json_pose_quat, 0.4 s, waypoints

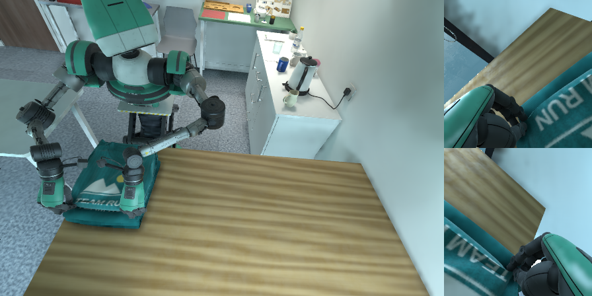R 605 -122 86, -15 -1 -99, 99 1 -15, 0, tips 14 51 120, 26 54 125, 4 57 126, -13 50 122, -27 51 109. L 606 106 88, -13 1 -99, -99 5 14, 0, tips 18 -45 122, 24 -59 126, 5 -58 126, -13 -50 122, -28 -53 109. Base. Camera 913 361 829, -64 7 -76, -1 99 10
{"right": {"position": [0.605, -0.122, 0.086], "rotation": [0.049, -0.702, -0.708, 0.059], "gripper": 0.000, "thumb": [0.014, 0.051, 0.120], "index": [0.026, 0.054, 0.125], "middle": [0.004, 0.057, 0.126], "ring": [-0.013, 0.050, 0.122], "little": [-0.027, 0.051, 0.109]}, "left": {"position": [0.606, 0.106, 0.088], "rotation": [0.044, 0.686, -0.725, -0.052], "gripper": 0.000, "thumb": [0.018, -0.045, 0.122], "index": [0.024, -0.059, 0.126], "middle": [0.005, -0.058, 0.126], "ring": [-0.013, -0.050, 0.122], "little": [-0.028, -0.053, 0.109]}, "base": [0.000, 0.000, 0.000]}

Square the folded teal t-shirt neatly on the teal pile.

{"right": {"position": [0.612, -0.121, 0.099], "rotation": [0.044, -0.700, -0.710, 0.057], "thumb": [0.019, 0.072, 0.107], "index": [0.019, 0.037, 0.117], "middle": [0.005, 0.046, 0.120]}, "left": {"position": [0.612, 0.104, 0.099], "rotation": [0.040, 0.683, -0.727, -0.050], "thumb": [0.020, -0.071, 0.107], "index": [0.020, -0.038, 0.117], "middle": [0.005, -0.046, 0.120]}}
